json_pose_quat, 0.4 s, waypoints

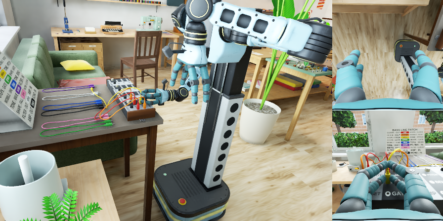R 341 -66 79, 100 0 5, 0 -100 -1, 0, tips 19 -4 130, 19 5 131, -19 10 131, -19 -10 131. L 364 363 292, 0 0 -100, 0 -100 0, 112, tips 19 66 131, 19 -66 131, -19 -66 131, -19 66 131. Base. Camera 699 867 525, -42 -79 -46, -90 43 8
{"right": {"position": [0.341, -0.066, 0.079], "rotation": [0.003, -0.689, 0.003, -0.725], "gripper": 0.000, "thumb": [0.019, -0.004, 0.130], "index": [0.019, 0.005, 0.131], "middle": [-0.019, 0.010, 0.131], "ring": [-0.019, -0.010, 0.131]}, "left": {"position": [0.364, 0.363, 0.292], "rotation": [0.001, 1.000, 0.000, 0.001], "gripper": 0.112, "thumb": [0.019, 0.066, 0.131], "index": [0.019, -0.066, 0.131], "middle": [-0.019, -0.066, 0.131], "ring": [-0.019, 0.066, 0.131]}, "base": [0.000, 0.000, 0.000]}

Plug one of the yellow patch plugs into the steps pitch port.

{"right": {"position": [0.340, -0.066, 0.077], "rotation": [0.001, -0.691, 0.001, -0.722], "gripper": 0.014, "thumb": [0.018, -0.017, 0.131], "index": [0.019, 0.017, 0.131], "middle": [-0.019, 0.017, 0.131], "ring": [-0.019, -0.017, 0.131]}, "left": {"position": [0.367, 0.363, 0.291], "rotation": [0.000, 1.000, 0.000, -0.001]}}
